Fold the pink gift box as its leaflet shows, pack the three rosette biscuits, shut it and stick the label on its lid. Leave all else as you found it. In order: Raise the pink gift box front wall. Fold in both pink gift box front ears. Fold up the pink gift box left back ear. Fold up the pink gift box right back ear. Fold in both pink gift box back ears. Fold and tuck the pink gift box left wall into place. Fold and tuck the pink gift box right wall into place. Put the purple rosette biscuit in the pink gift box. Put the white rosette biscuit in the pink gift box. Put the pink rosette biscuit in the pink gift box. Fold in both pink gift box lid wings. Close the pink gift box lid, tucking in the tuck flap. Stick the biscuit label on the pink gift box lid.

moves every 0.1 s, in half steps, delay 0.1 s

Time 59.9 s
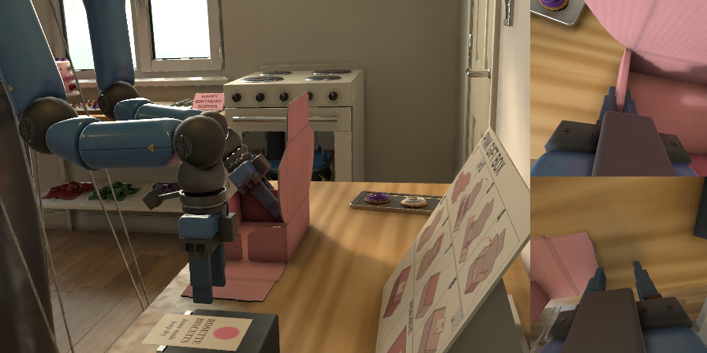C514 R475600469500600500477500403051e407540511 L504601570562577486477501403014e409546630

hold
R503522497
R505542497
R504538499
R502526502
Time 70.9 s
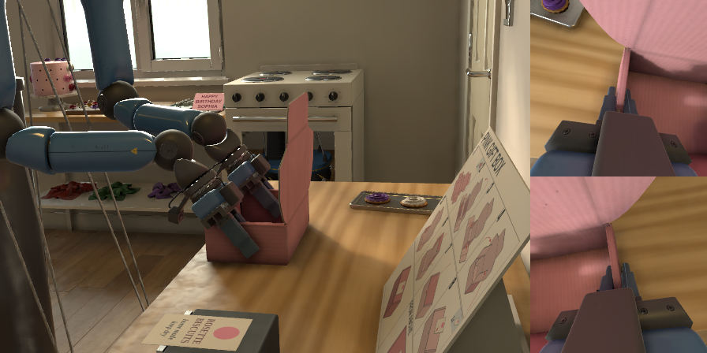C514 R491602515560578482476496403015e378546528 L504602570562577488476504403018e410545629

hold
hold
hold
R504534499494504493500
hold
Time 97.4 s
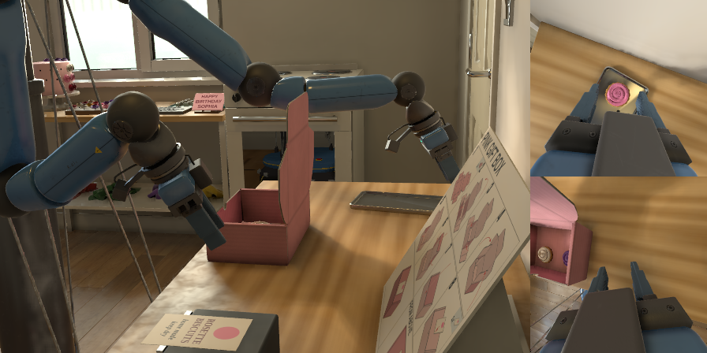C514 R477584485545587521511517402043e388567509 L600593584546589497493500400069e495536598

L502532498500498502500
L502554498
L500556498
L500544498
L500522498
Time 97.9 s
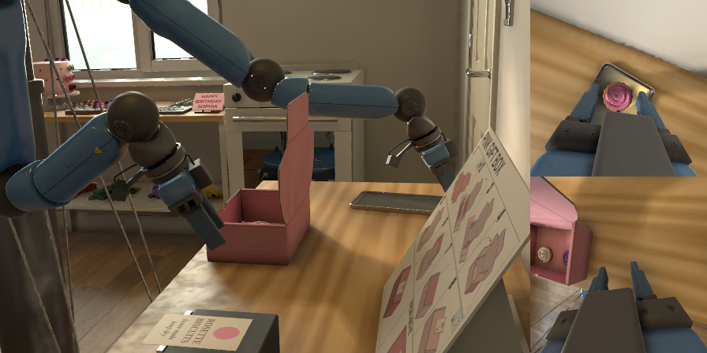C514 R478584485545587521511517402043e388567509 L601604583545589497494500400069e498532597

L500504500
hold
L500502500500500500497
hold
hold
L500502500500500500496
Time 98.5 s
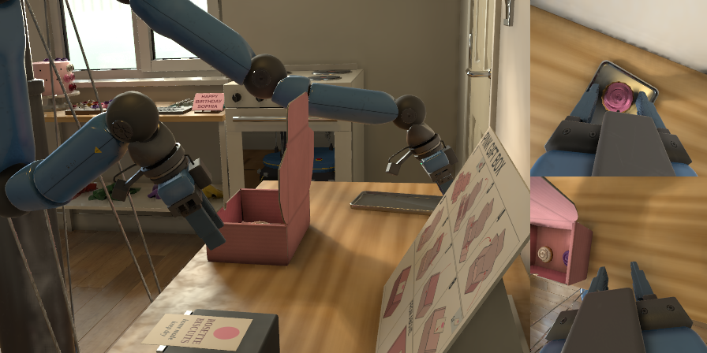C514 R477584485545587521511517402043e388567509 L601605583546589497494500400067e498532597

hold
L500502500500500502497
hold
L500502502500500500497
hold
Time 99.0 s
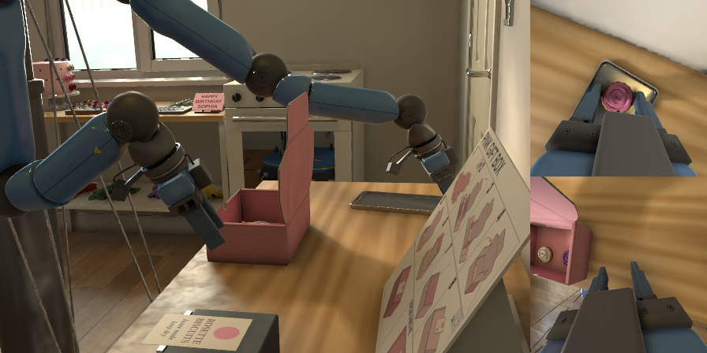C514 R477584485545587521511517402043e388567509 L601605583545589497494500400059e498531597

L498502500500500500497
hold
hold
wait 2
L496462501
L494420501
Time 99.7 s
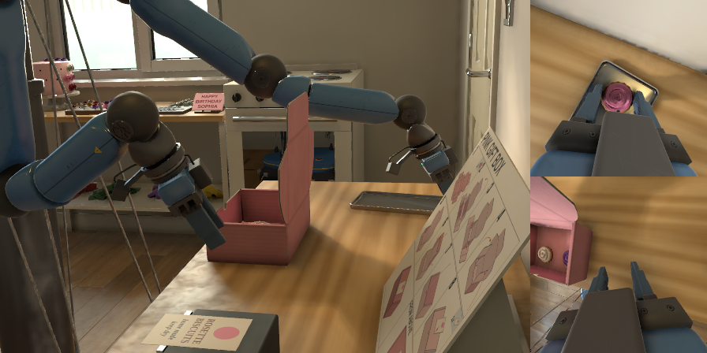C514 R477584485545587521511517402043e388567509 L600605583545589497494500400058e497533597

L481412506
L450436515500504500500
L427456520
L407472524500504500500
L390484530500506500500
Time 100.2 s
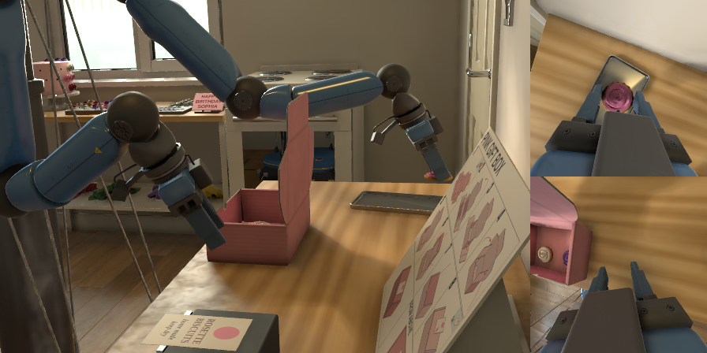C514 R477584485545587521511517402043e388567509 L588587586545589496492500400058e481549601

L380492532500508500500
L378494534500508500500
L378494532500508500500
L378494532500506500500
L376494533500506502500
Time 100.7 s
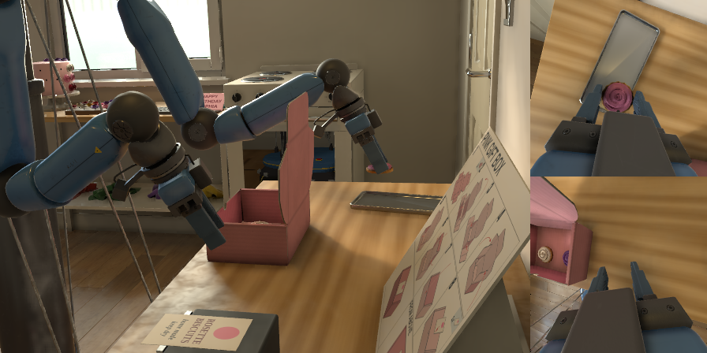C514 R477584485545587521511517402043e388567509 L555585595545589493485500401058e452564606

L376494533500508502500
L378494532500506500500
L377496528500506500500
L385496500500506502500
L398496462500506502500
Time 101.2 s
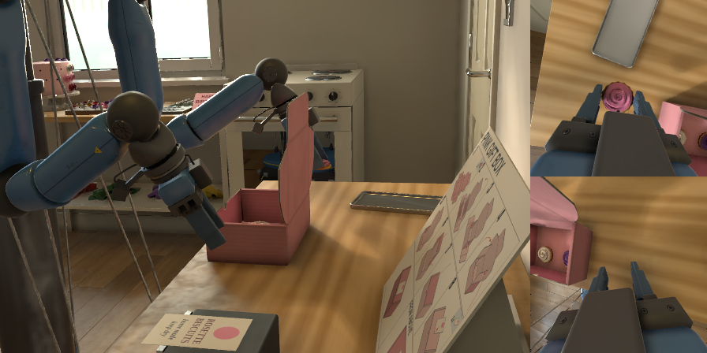C514 R477584485545587521511517402043e388567509 L521584602545589490479500402058e421567609

L426498424
L457500395
L474500379
L481500373
L481500373
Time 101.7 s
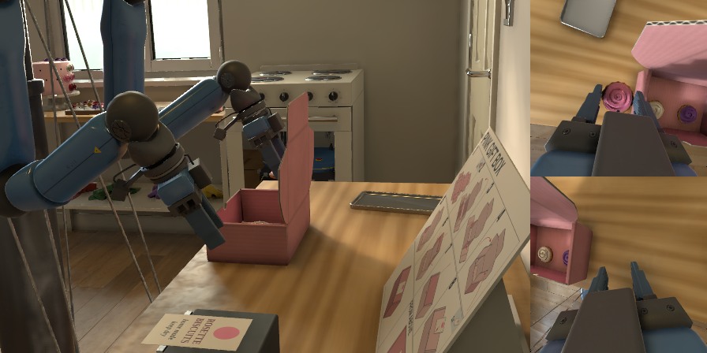C514 R477584485545587521511517402043e388567509 L506583577544589490477501403058e417566614

L479500374
L479500372
L481498373
L485498411
L494498462
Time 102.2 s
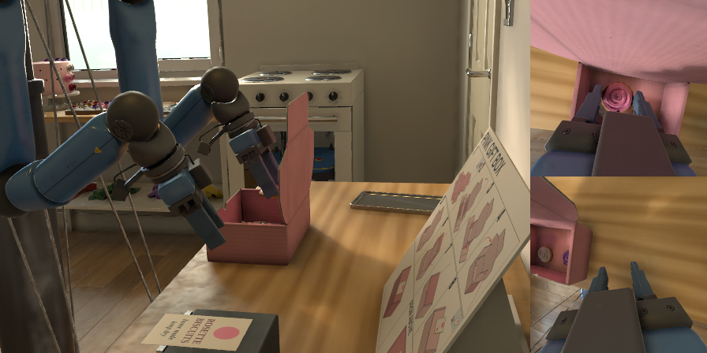C514 R477584485545587521511517402043e388567509 L501584543544589490477501403058e431567604

hold
hold
L500534502
L500570500
L500580500
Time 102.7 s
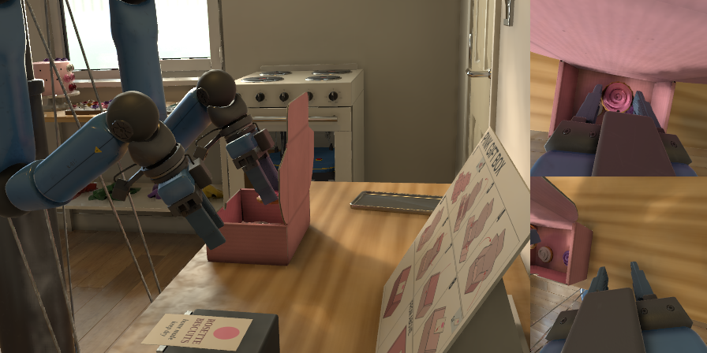C514 R477584485545587521511517402043e388567509 L501589541544589490477500403058e429567606

L500574500
L500556500
L500536500
L500518500
hold
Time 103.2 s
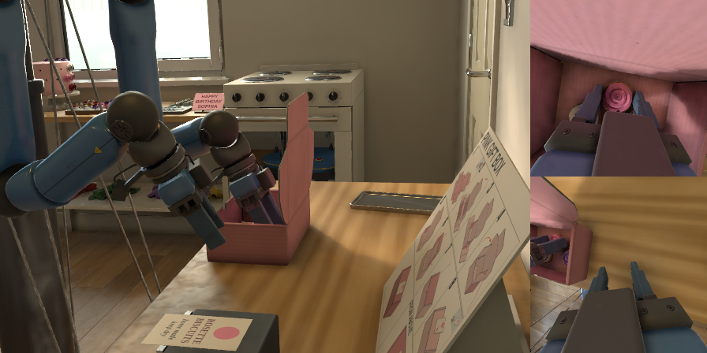C514 R477584485545587521511517402043e388567509 L501605541544589490477500403058e427567609

hold
L500498500500500500508
hold
hold
hold
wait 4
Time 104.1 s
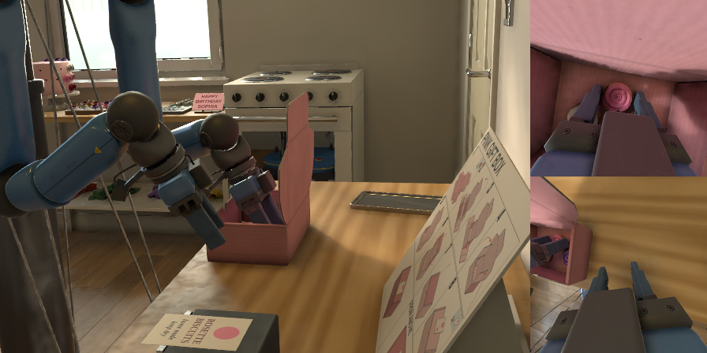C514 R477584485545587521511517402043e388567509 L501605541544589490477500403066e427567609

hold
hold
L500450500
L498402502500502500496
L500392518497506503500
L501408541491514506486
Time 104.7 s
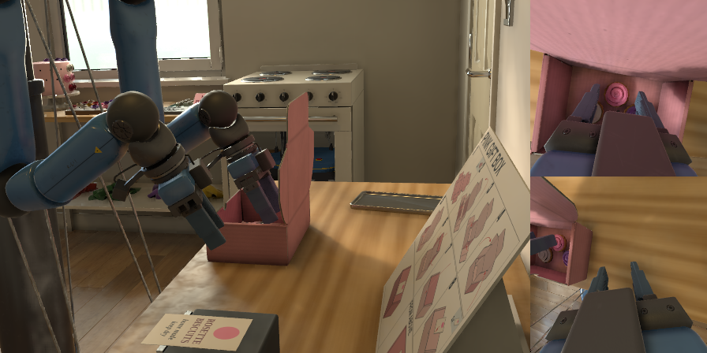C514 R477584485545587521511517402043e388567509 L501589543543589487475499403066e429567607

L500438569486524511500
L499468592481532514482
L498484597479534515500
L499486592480532512500
L500490566486524509500
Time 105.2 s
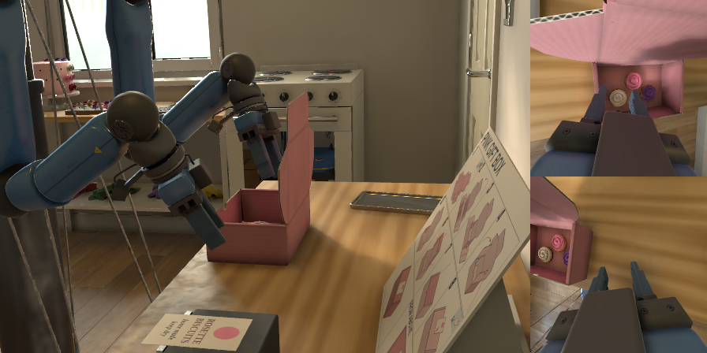C514 R477584486545587521511517402043e388567509 L501578566525589461450477416042e421567611

L500496529
hold
hold
hold
hold
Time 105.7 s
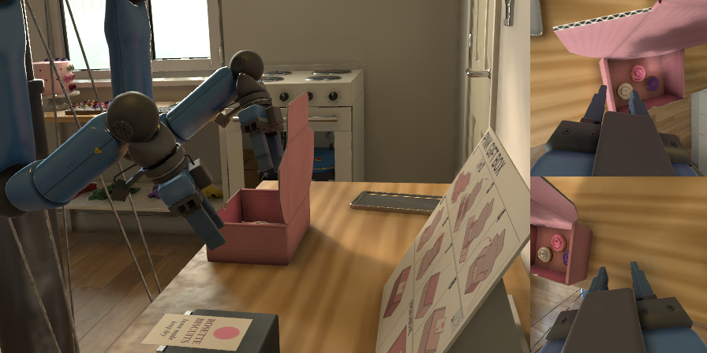C514 R477584485545587521511517402043e388567509 L501578569521588458447474419042e421567610

R500498500 L500498500
R500490500e500490500 L500490500e500490500
R500476500e500476500 L500476500e500476500
R500462500e500464500 L500462500e502464500
R498450500e503460497 L498450500e506460499
R500448500e505460497 L498448500e506460499
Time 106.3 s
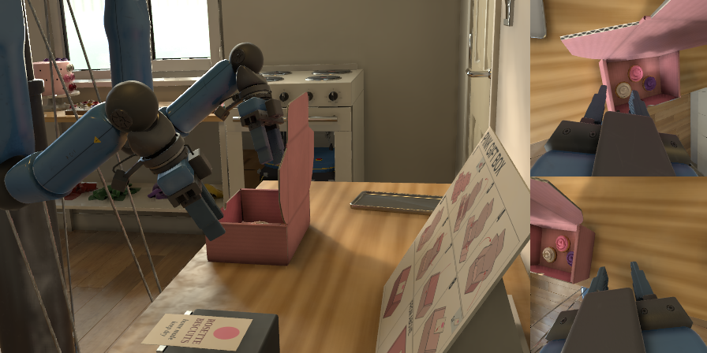C514 R477577485545587521511517402043e389560509 L501571569521588458447474419042e422560610

R500458500e502460500 L500458500e502460500
R500462500e500460500 L502462500e500460500
R500462500e500460500 L500462500e500460500
R500460500e500460500 L500460500e500460500
R500460500e500460500 L500460500e500460500
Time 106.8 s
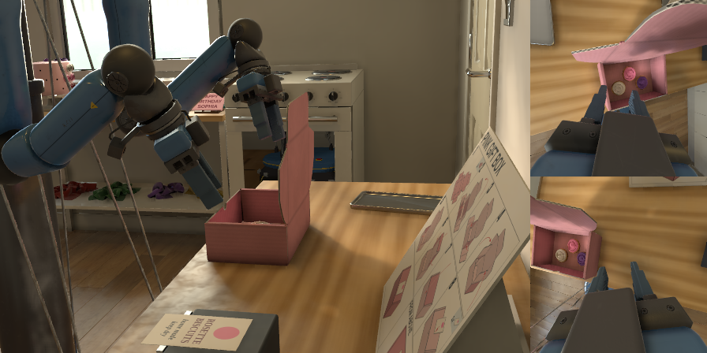C514 R477565485545587521511517402043e389549509 L501559569521588458447474419042e423549610

R500466500e497460503 L500468500e494460501
R500482500e493468504 L500482500e490468502
hold
hold
hold
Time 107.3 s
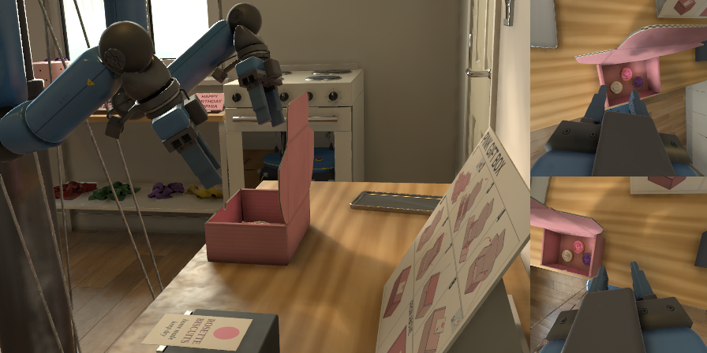C514 R477560485545587521511517402043e388542509 L501554569521588458447474419042e421542610

hold
R500498500
B497502502
B489507506
B479515512
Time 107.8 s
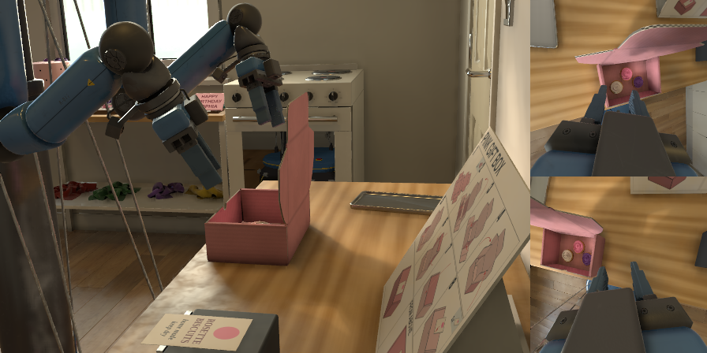C514 R477560486545587521512518402043e387543511 L500554570521588458447475419042e420543612

B470521518
L492496512 B465523521
B466522520
B473518516
B483512510
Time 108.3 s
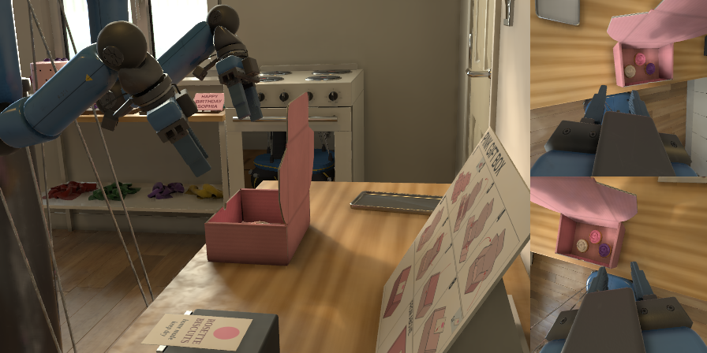C514 R469559510544587523518517403043e378543527 L486553596524588459453474416042e403543630

hold
hold
hold
hold
hold
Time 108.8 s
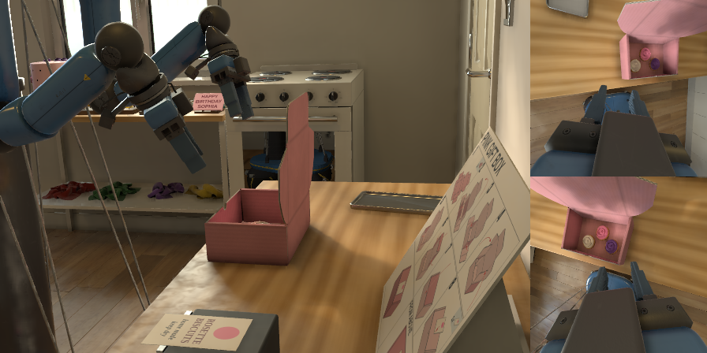C514 R469560511543587525519518403043e378543528 L485554597524588460454475415042e402543631

hold
hold
hold
hold
hold
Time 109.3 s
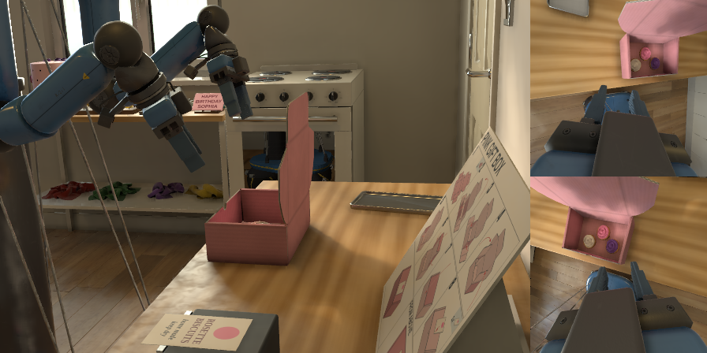C514 R468559512543587524519517403043e377543528 L484553598525588460454474415042e402543632

R513502477498480498500 L524514497496522493500
R525506456493458497500 L548528494491546486500
R533508446491450496500 L558532492488554482500
R535508445493452495500 L560532491488554482500
R536508447493452497500 L560532491490552482500
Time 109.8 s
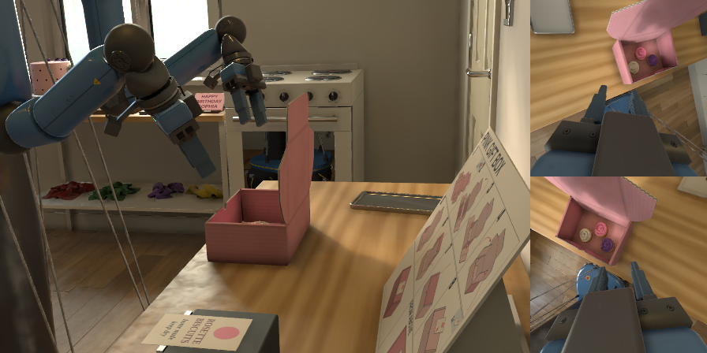C514 R474561503537587532548512413043e392542520 L494559597518583447426476437042e412543631

R537508451491452498500 L557530490490552482500
R540506457491452496500 L554526486490554482500
R545506464491452496500 L558522486490554482500
R553508472491452496500 L561518481490552482500
R561510481491452496500 L562514476490552482500
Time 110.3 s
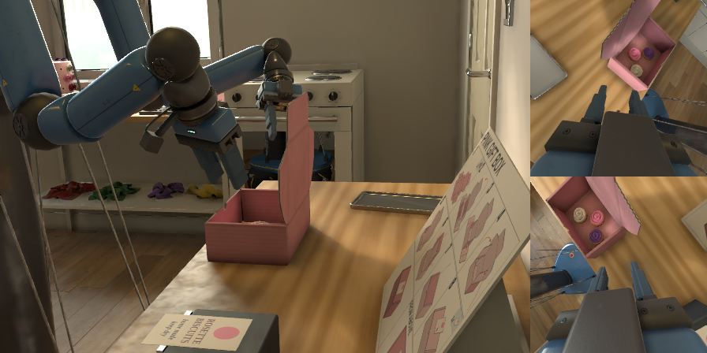C514 R486563491522589540582505444043e411536507 L511567593500575434402486485042e435538631

R566512484491452498500 L562512473490552482500
R563510487493454497500 L558510473490548484500
R537504492495472497500 L535506484496530489500
hold
hold
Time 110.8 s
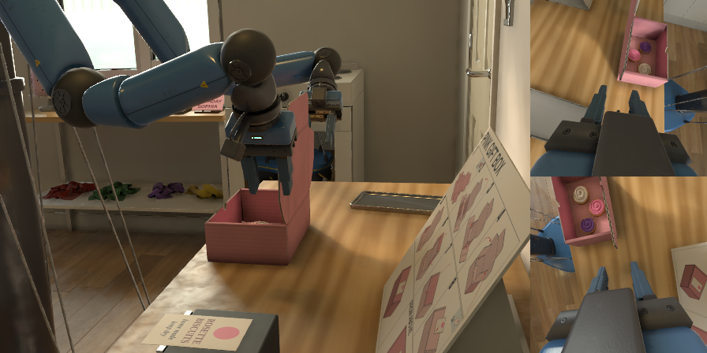C514 R500566487509591541597501477043e426528501 L525570587483571431403500524042e455529629

hold
hold
hold
R504502499 L504502499
R502502500 L502502500
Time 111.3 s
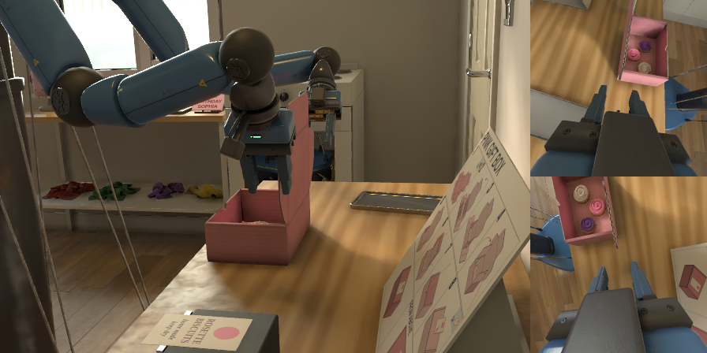C514 R500566487510591541597500476043e425528502 L524570587483571431403500524042e454530629

L500500500
hold
hold
hold
R508500529500500502493 L493500479500500502493
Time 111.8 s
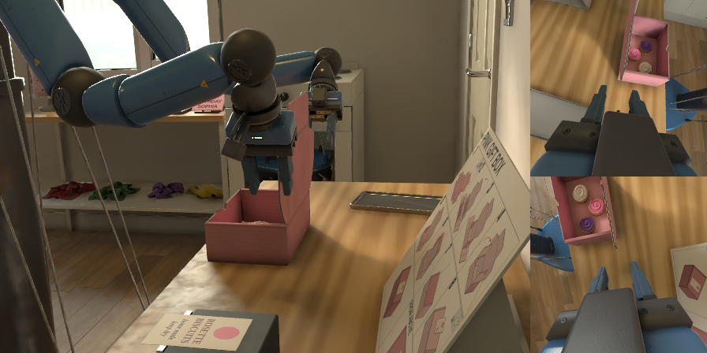C514 R500566487510591541597500476043e426528502 L524570587483571431403500523042e454530629

R514500558500500502486 L486500456499500504486
R517498568500500502500 L485498448
R515498562503500503460 L486496452500500502460
R510498539502500502470 L490498471500500502460
R503498512500500500500 L496500491
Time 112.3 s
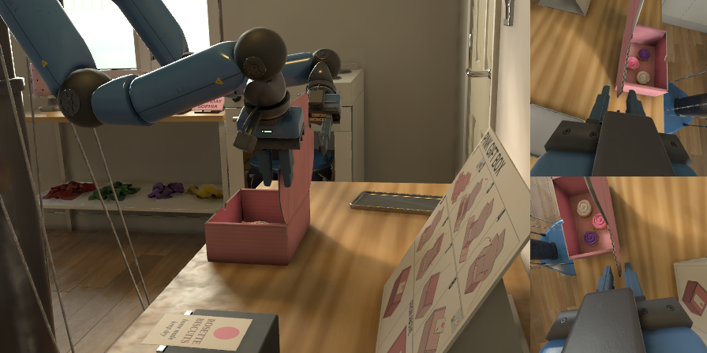C514 R503566502508591542597503476008e427529507 L521570576482570432403498524018e453530625

hold
R500500500
hold
R498500502500504500500 L498500500500496500500
R489500504500526498500 L488500501500474498500
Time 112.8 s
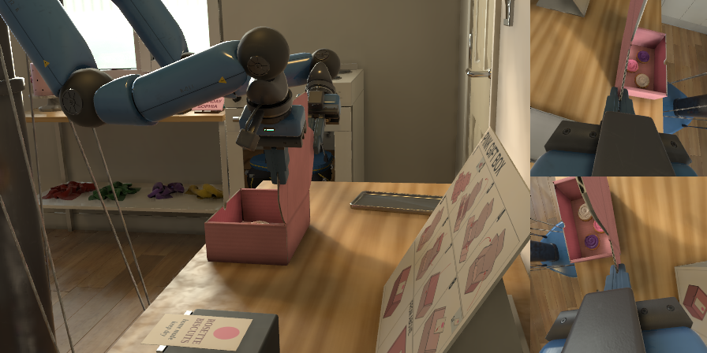C514 R503565502508591542597503475002e426529508 L521570576482570431403497522006e452531625

R477500509499548496500 L478500503499452494500
R472500514499558496500 L469500500499442496500
R475500516500562498500 L469500496500438498500
R481500518500562500500 L472502492500438500500
R486502519500560502500 L477502489500440500500
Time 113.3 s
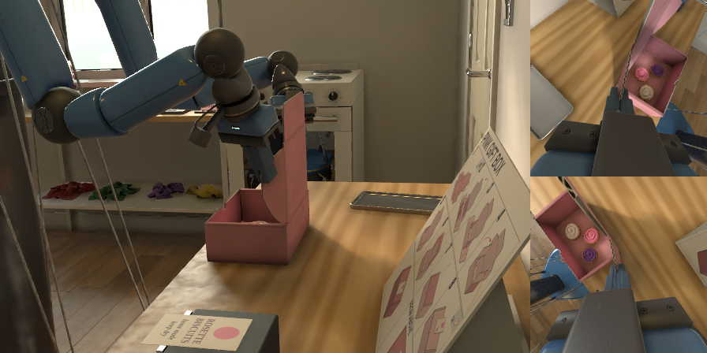C514 R497565505531591530570500429002e409538515 L514570576521571432405500470006e424541628

R488502521500560502500 L479502486500440500500
R489500523500560500500 L480502484500438500500
R491500524500560500500 L480502482500438500500
R493502526500560498500 L479504480500440498500
R496504528501560496500 L483504479497440497500
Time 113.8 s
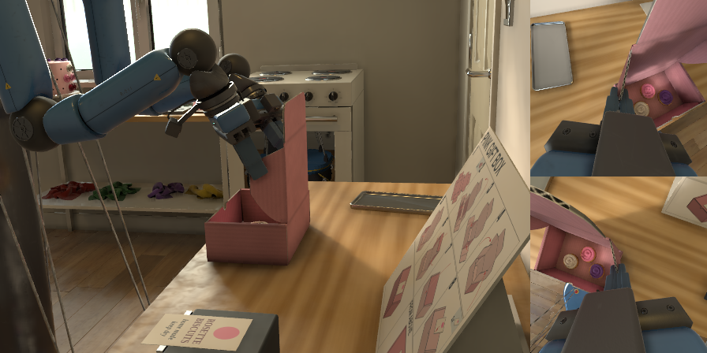C514 R494565511543590507518499402002e397541523 L509570572556570456438500422006e405543632

R494504528501558494500 L483506479497440495500
R492506528499556488500 L483510479494442489500
R487512525500550480500 L480512482492448481500
R477520519498528472500 L478518490490468471500
R472524512492508465500 L476524501490488463500
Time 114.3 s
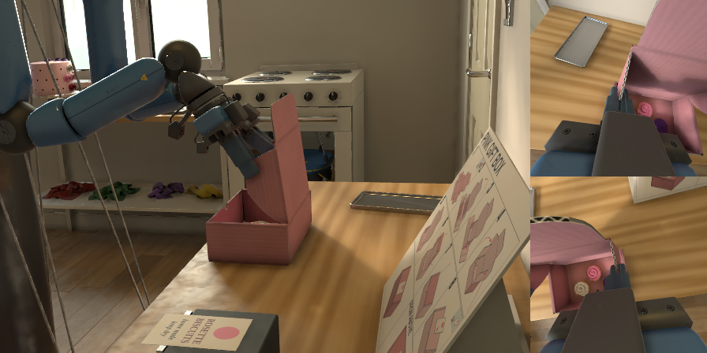C514 R491568517556581484472501404002e381543526 L504572568581557484481499402006e402542636

R469526509490502461500 L475526505489498459500
R471528508490500461500 L477528505489500459500
R475530505489500459500 L478532505489502459500
R477532505490500461500 L482532504492502461500
R482528504491500467500 L486528503493500467500
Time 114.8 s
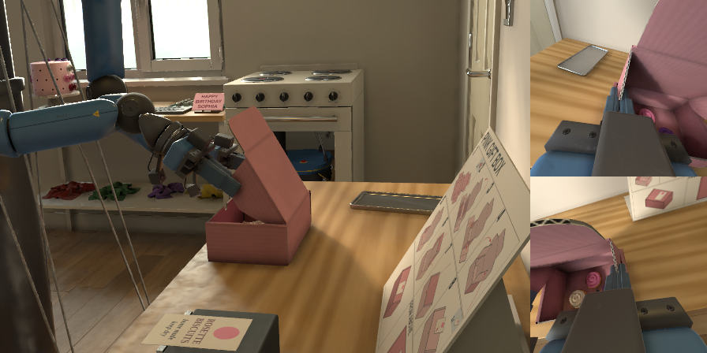C514 R483576519582552477471503404002e356539523 L497580569596520481481498402006e399541643

R487524505492500471500 L490524502492500471500
R489522504493500475500 L492522502493500475500
R493512506497498486500 L494514501497500484500
L498504498
R500500502500500500500
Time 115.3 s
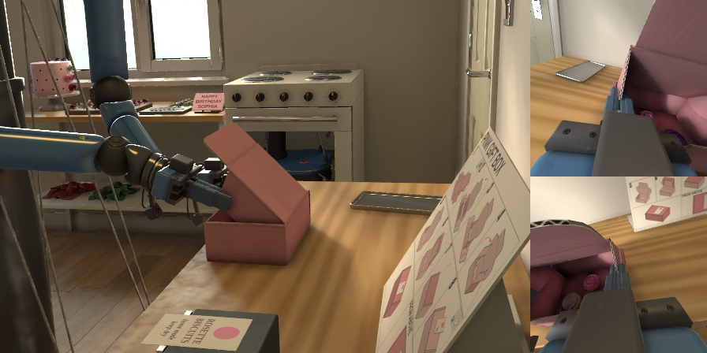C514 R481580520590536476473504404002e352537520 L496584569598501480480497402006e402542639

hold
hold
R502498500500500500510
hold
hold
hold
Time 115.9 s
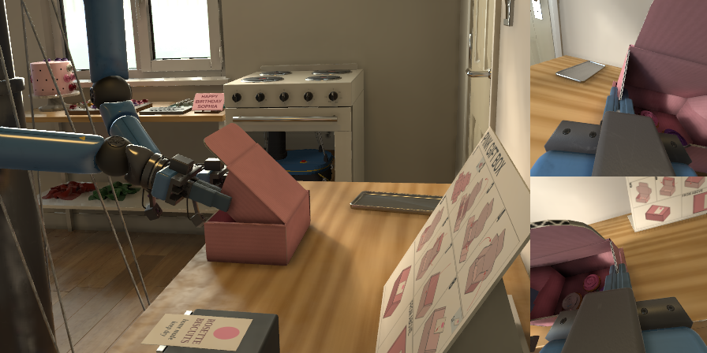C514 R481581520590536476473504404012e352538520 L495584569598501480480497402006e402542639

R500498500500500500511
hold
R494498501
R462482506497500503500
R435462510491500508503
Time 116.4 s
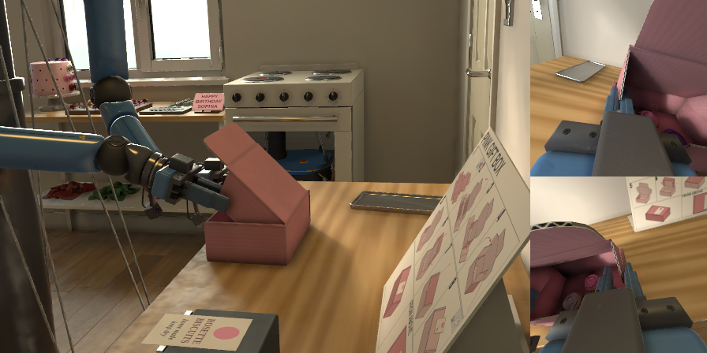C514 R479580520590536476473503404023e349536519 L496584569598501480480497402006e402542639

R446452497481498518500
R471450480473496528503
R488452474472490533500
R498456474475486534500
R502458471476480532503
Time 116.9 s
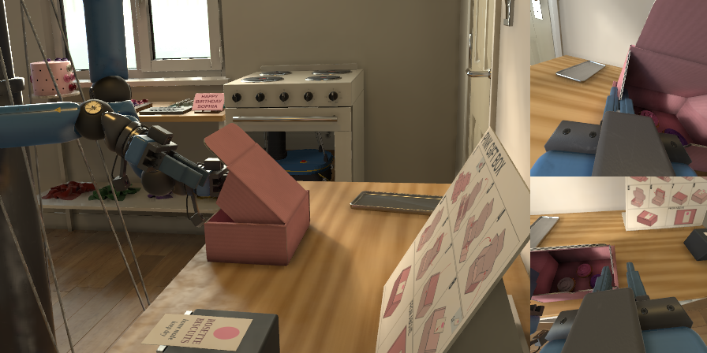C514 R469567517582550472480478404029e343534519 L495584569598501480480497402006e402542639

R504458471477472527500
R504458472479468525500
R505458474478462521500
R508458480475456516504
R512462491472454512500
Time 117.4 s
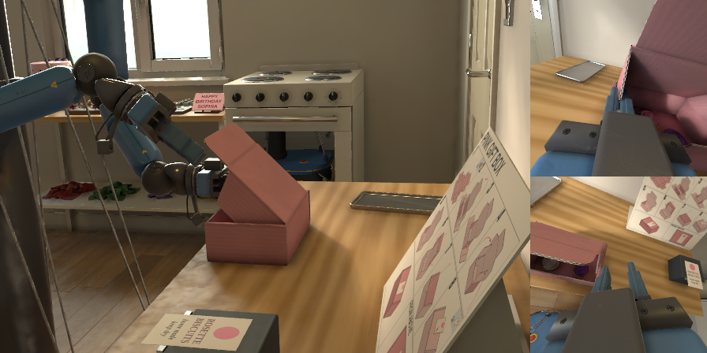C514 R470555509575563483516457411036e350537532 L495584569598501480480497402006e402542639

R515470505472454512503
R521476520470456514500
R526480533468458515503
R533482550467460517500
R540486563465464520503
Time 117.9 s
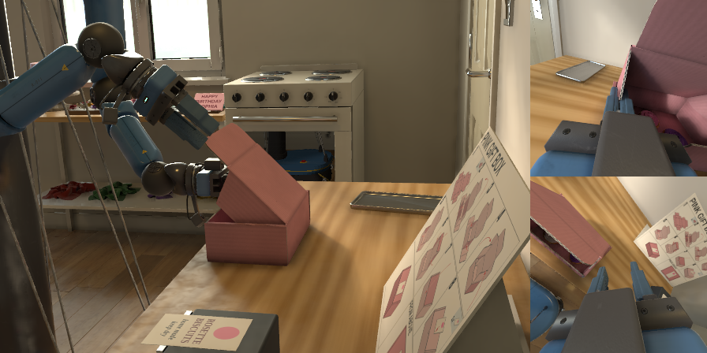C514 R476548514571570495555440442042e365541528 L495584569598501480480497402006e402542639

R544486572464470522500
R543488577466474524500
R540492583472480520500
R537500586481486516500
R531508589490494508500
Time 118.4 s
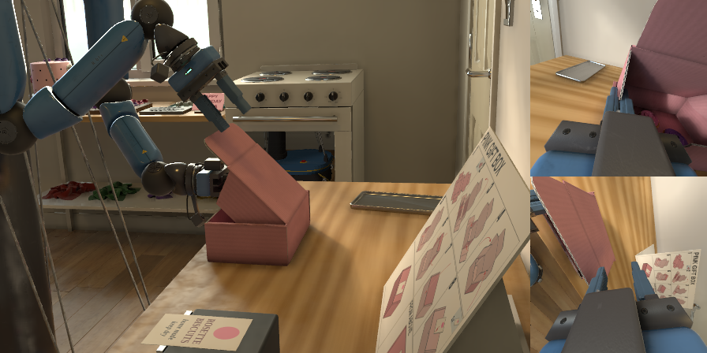C514 R487545536558581488578441478045e391542528 L495584569598501480480497402006e402542639

R523512577497498503500
R509508543
R503500512
L500500500
hold
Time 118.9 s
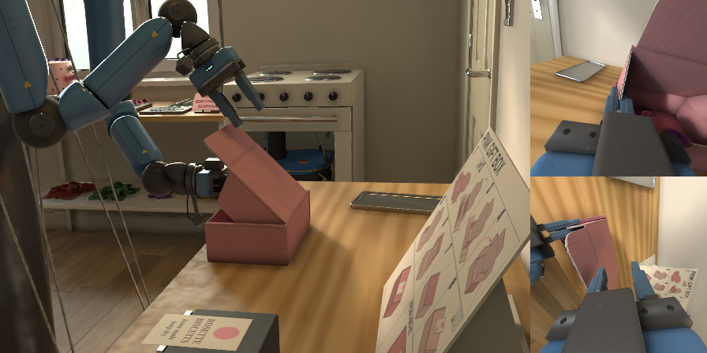C514 R491546549556582486580443481045e396541532 L495584569598501480480497402006e402542639

hold
hold
hold
hold
R486512501
R474526502500500502506
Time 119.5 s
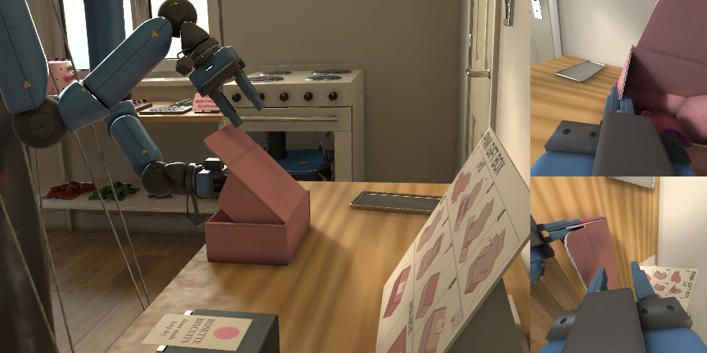C514 R490548549556582487580443481045e394542531 L496584569598501480480497402006e402542639

R472532504503500512500
R477534505505500522510
R484538503505500525500
R490544502506500527514
R496546501507500525500
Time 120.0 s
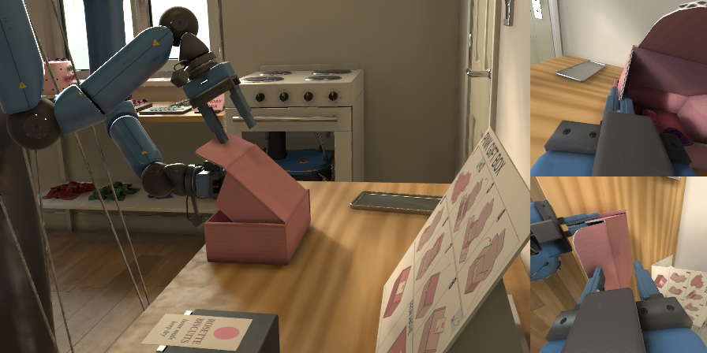C514 R484557550540591490589459479058e395542531 L495584569598501480480497402006e402542639

R504546499507500523504
R509544496505500522500
R513540495504500520500
R511526496503500514500
hold
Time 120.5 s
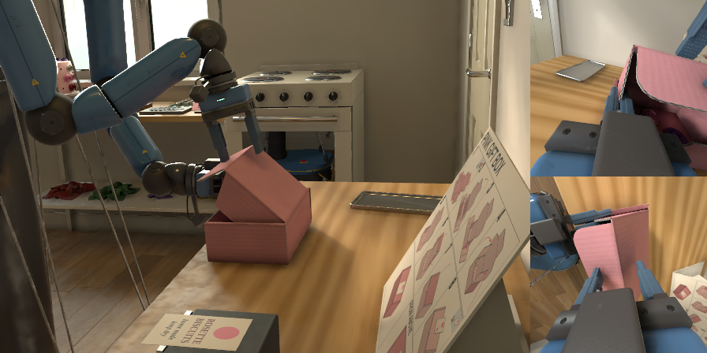C514 R486567550521598495595478477062e403540532 L496584569598502480480497402006e402542639

hold
hold
R500504500 L498498500500500500510
L500498500500500500507
hold
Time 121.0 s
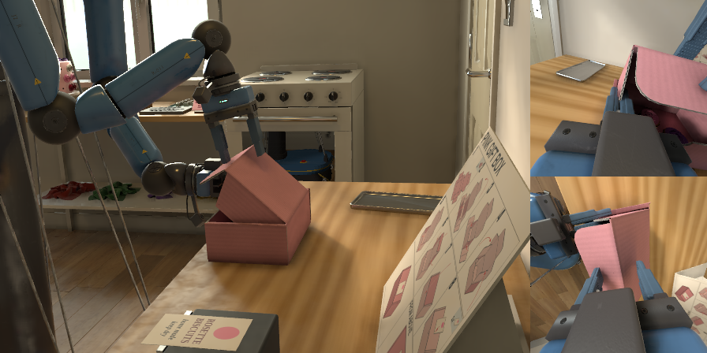C514 R486567550521598495595478477062e403540532 L495584569598502480480497402006e402542640

hold
hold
hold
L500502500500500500513
hold
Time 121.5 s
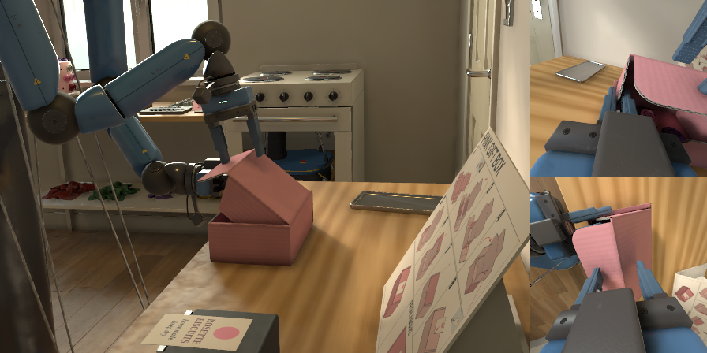C514 R486567550521598495595478477062e403540532 L495584569598502480480497402013e402542639

hold
hold
hold
hold
L482498512506508507500
L447492532515520521500
